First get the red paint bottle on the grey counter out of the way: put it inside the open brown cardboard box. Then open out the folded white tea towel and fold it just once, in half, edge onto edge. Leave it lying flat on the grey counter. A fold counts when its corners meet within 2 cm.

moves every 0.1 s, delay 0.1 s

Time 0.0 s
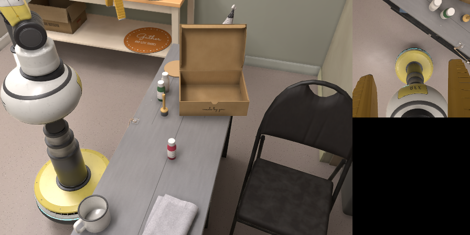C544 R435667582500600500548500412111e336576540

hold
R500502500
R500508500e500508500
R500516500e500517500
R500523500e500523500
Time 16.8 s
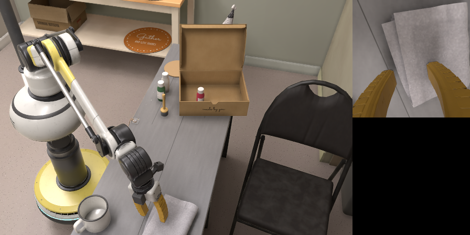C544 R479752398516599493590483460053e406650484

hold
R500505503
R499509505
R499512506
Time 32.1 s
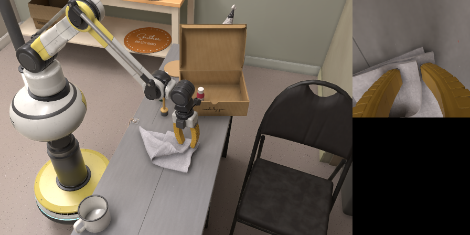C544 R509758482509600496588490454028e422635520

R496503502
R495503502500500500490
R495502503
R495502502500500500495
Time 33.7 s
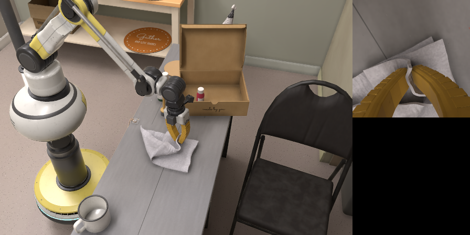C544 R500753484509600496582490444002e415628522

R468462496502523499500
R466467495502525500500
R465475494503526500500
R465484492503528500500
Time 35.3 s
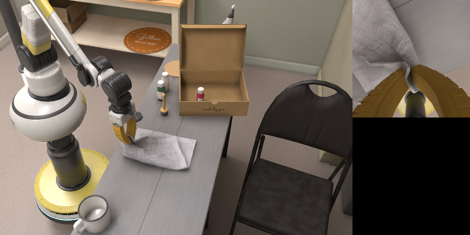C544 R453733462504600498446501416001e385610522

R488506472501528501500
R489508473501527501500
R491511475501526501500
R492514477500525501500
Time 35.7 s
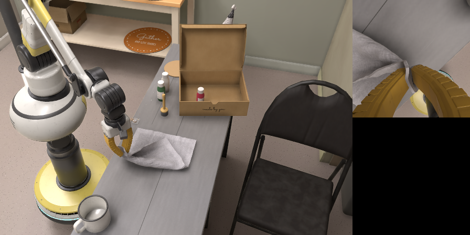C544 R448736451503600499418502443001e386612516

R493518478500525501500
R495520479500524501500
R496522480501523500500
R496523481501522500500
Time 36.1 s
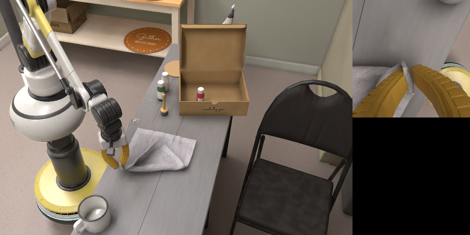C544 R446743442502600499403502475001e389617508

R496523482500522501500
R496523482500522501500
R497523483500522501500
R497519485500518500500
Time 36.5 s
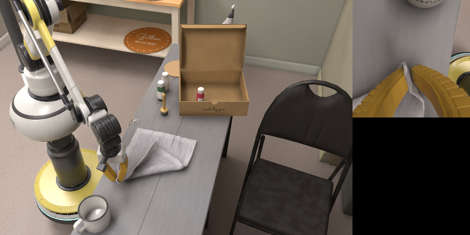C544 R444753434501600500400501507001e393624500

R498513489500513500500
R498507494500508500500
hold
hold
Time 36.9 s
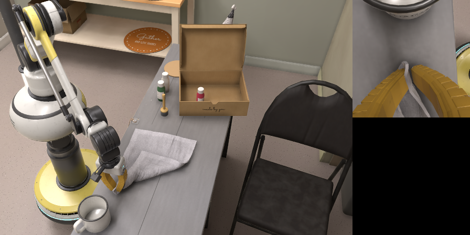C544 R443759429501600500404501527001e395629495

hold
hold
R500501500500500500524
hold
R500500500
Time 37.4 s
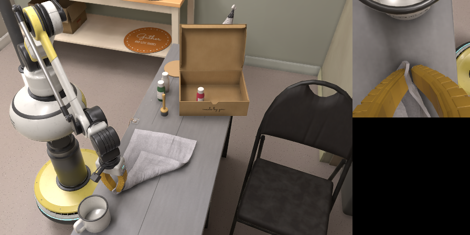C544 R443759429501600500404501527001e395629495

hold
hold
hold
hold
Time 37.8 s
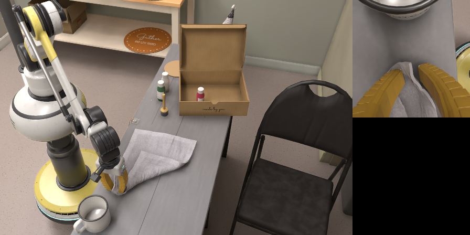C544 R443759429501600500404501527025e395629495

R497495501
R493488504500500500524
R495478508500500501500
R503471513500501502533
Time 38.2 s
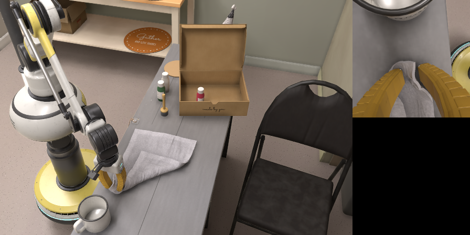C544 R441756430500600500404501527025e393627496

R514472524501501503500
R521481534501502503500
R527490542501503504500
R529497545502503504500
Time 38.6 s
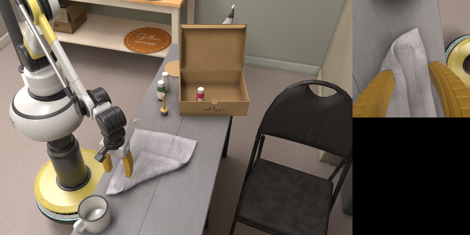C544 R447746441496600500405496530058e392621505

R530502545502502504500
R527505541502502503500
R522506533
R516506525501501501500
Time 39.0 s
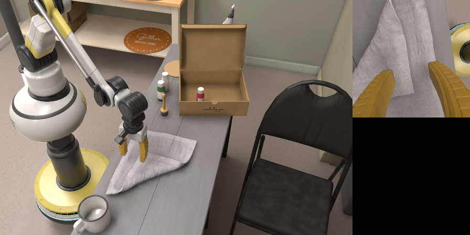C544 R459747459491600502406491533058e398620512

R508503513
R503501505
R500500501
hold
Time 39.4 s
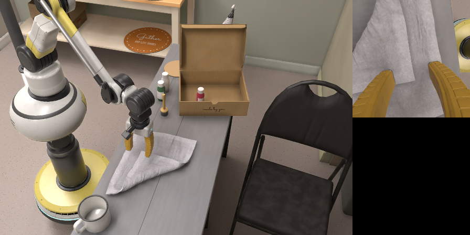C544 R462748464490599503406490533058e401621514

R500501500501500500488
R500506500
R501512500500500500500
R501517501
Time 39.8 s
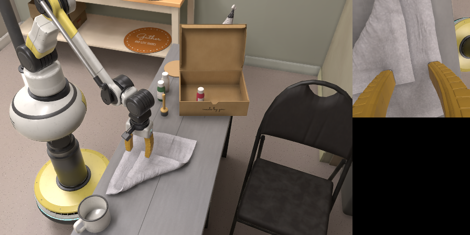C544 R462750464490599504406489533050e401621513

R501520502
R501520502500499500500
R501517501
R500510501
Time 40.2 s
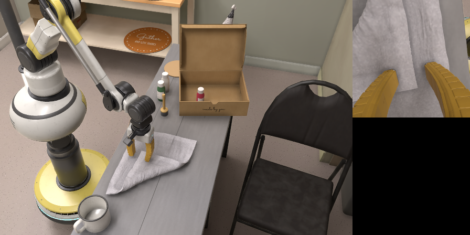C544 R462757465490599503406490532047e405625511

hold
R500503501500500500490
hold
hold
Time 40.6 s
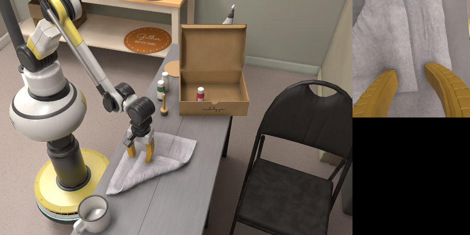C544 R462759465491600502406491532046e406626510

hold
hold
R499502500
hold
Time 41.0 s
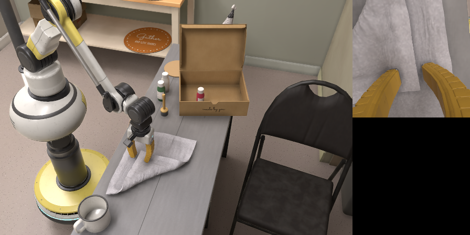C544 R462759465491600502406491532037e406626510

hold
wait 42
R500502500501500501490
R502503499
R504503498500500501490
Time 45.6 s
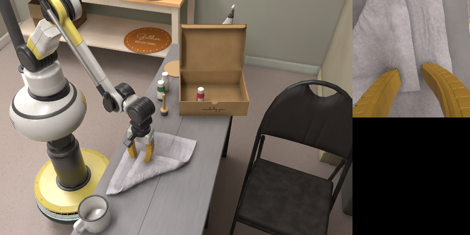C544 R462759465491600503406491532037e406626510

R505503498500500501490
R505503498500500501490
R505504498500500501490
R505504498500500500490
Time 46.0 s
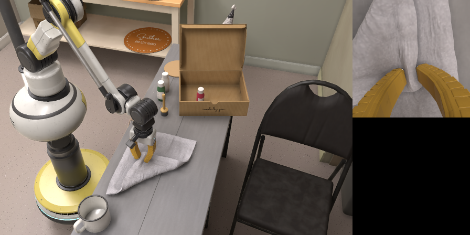C544 R465759464491600503406490532017e407627510

R505503498500500500491
R505503498500500500495
R506504498
R505503498
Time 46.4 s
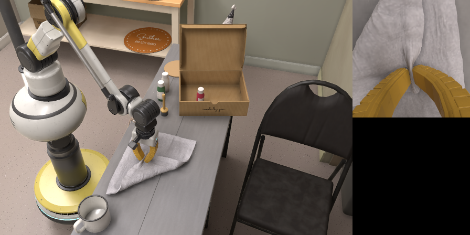C544 R466760464491600503406490532003e408628509

R503503499
hold
R501503500500500501490
hold
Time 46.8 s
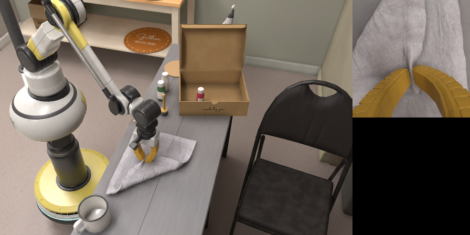C544 R467760463491600503406490532003e409629509

hold
R503495495500505500500
R506486490499511499500
R510476482498519499500
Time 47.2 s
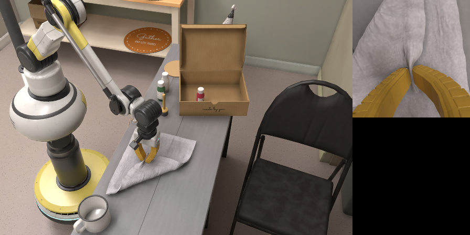C544 R468758462490599503407490536002e409629509

R512469477497524499500
R513470473497527499500
R514475472497528499500
R515481471497529498500
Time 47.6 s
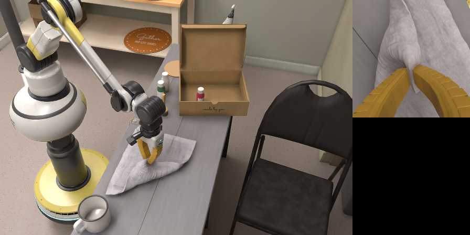C544 R473747452492600503425493566002e406627508

R516487470497528498500
R516493469497528498500
R516499469497528499500
R516506469498528499500
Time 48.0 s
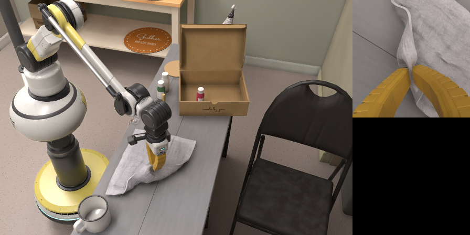C544 R480742440495600502457496590002e408631504

R515512468498527498500
R514517470498525498500
R515521472498524498500
R515525472498523498500
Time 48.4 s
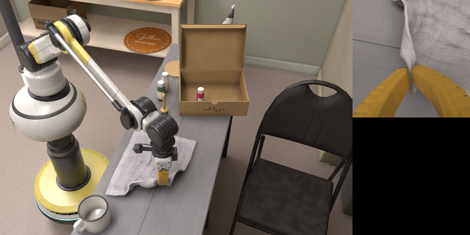C544 R486747428497600501494498600002e412641497

R513527474498521498500
R510524479499517498500
R508519486499512499500
R504510493499507499500
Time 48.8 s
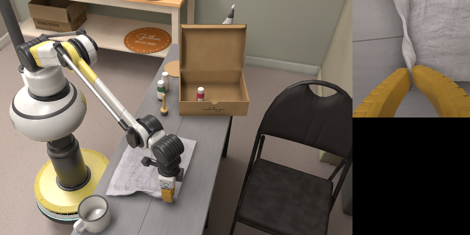C544 R491757418499600501521499598002e417655490

hold
R500501500
hold
hold
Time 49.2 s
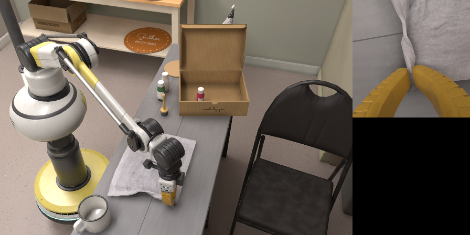C544 R492759417500600500525500597002e418658489

R500500500500500500524
hold
hold
hold
hold
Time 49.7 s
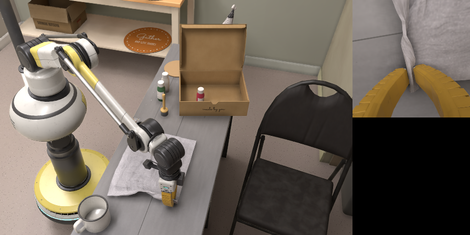C544 R492759417500600500525500597019e418658489

hold
R499497498
R497491493
R493482492500500500525
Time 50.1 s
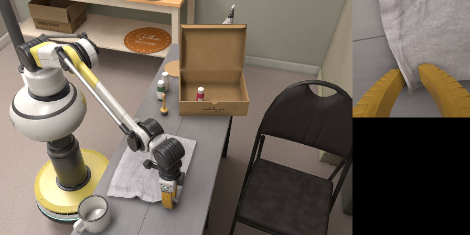C544 R492759416500600500525500597025e417658489

R487472496
R477469503500500500533
R463476508
R453487511
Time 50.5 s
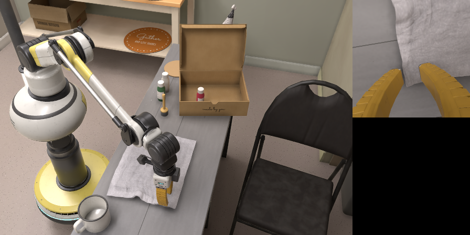C544 R487749415500600500525500597038e413650490

R447495512
R444499513
R444501513
R446503513
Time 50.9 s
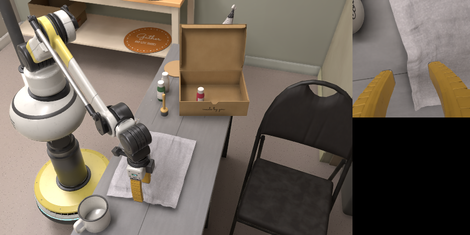C544 R466745419501600499525500597058e402634494

R449508513
R456511510
R468511507
R480509505
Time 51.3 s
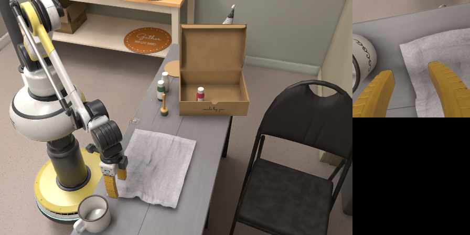C544 R445748424501600499525500597058e392626497

R491505502
hold
R500500500
hold
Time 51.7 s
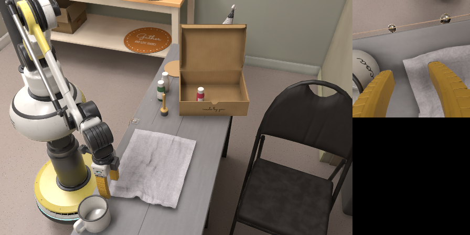C544 R440750425500600500525500597058e391625497

R502504499499498501484
R505513498497494501500
R507521497496493501500
R505523498496495501500
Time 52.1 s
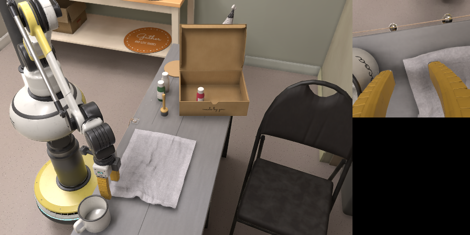C544 R441753425499600498521502598058e392626496

R503519499498497500500
R501510500
hold
R500503499500500500491
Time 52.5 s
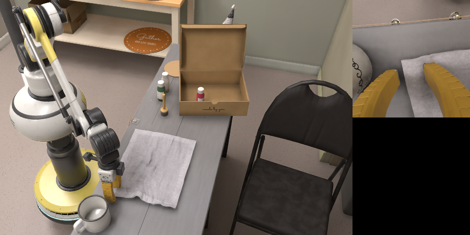C544 R442759425499600495516505599042e395629494

hold
R500502499
hold
R500502500499500500490
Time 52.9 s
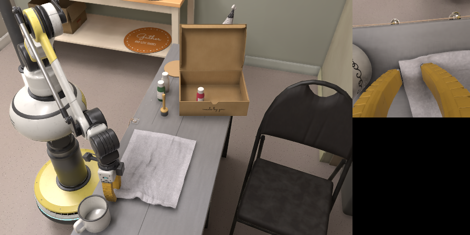C544 R442760425499600495516505599034e395630494

R501503502
R501502504499500500490
R501502505
R501502504500500500492
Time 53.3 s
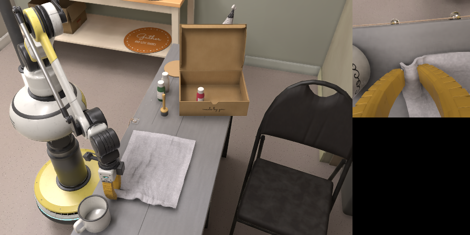C544 R442760426499600495516505599016e395629494

R501502505
R501503505500500500495
R501503505
R501502505
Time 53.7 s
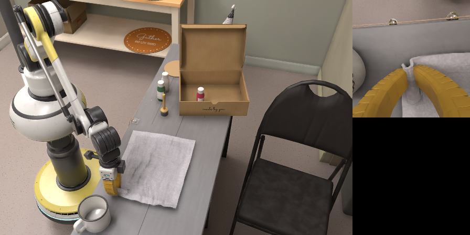C544 R443760427499600495515505599003e395629495

R501503505
R501503505
hold
hold
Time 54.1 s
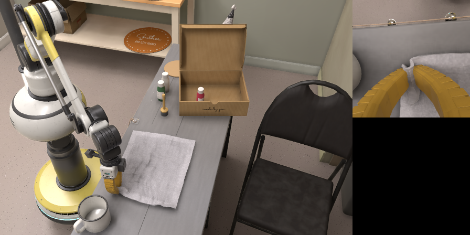C544 R443761429499600495515506599003e395628496

hold
R501494505500501500500
R503483511
R504470517
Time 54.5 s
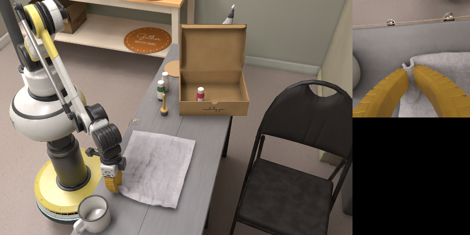C544 R443759431499600495516505599003e395628496

R505460521501501500500
R506455526
R508457531501501500500
R509464537501502500500
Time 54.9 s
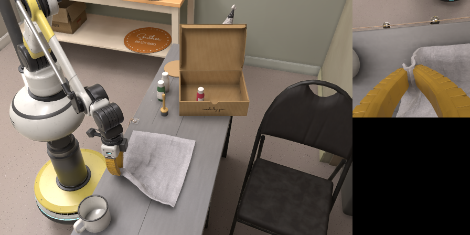C544 R445743440499600495517505598003e390618507

R511473543502502500500
R512486547502502499500
R513496550502502499500
R512506548
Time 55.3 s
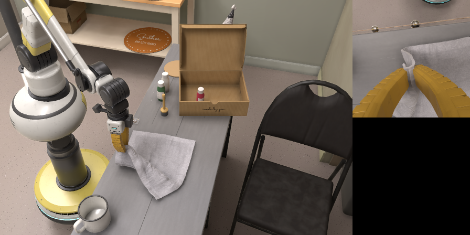C544 R450733458499600497520503598003e385611519

R511513544502502500500
R510520540
R509525535
R508528530502501500500
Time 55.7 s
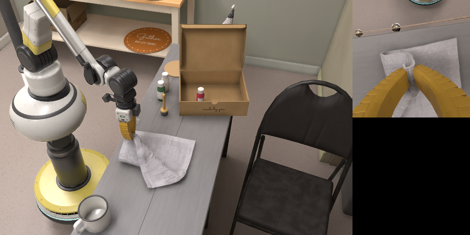C544 R454740476499600498522502598003e387610525

R507528526
R505525521
R504518516501501500500
R502510509
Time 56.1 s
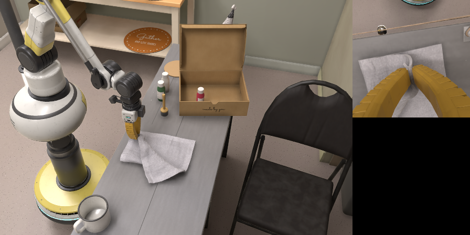C544 R456751486499600499523501597003e394613524

hold
hold
hold
hold
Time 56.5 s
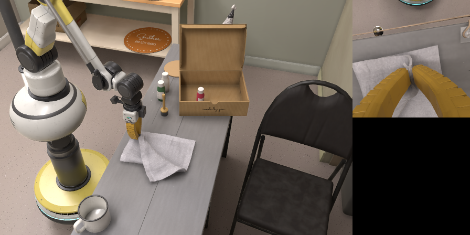C544 R457752488499600500523500597003e396614524

hold
R500504505500499499500
R501508510500498499500
R501510513500498500500
R501510513500498501500
R501509512500498500500
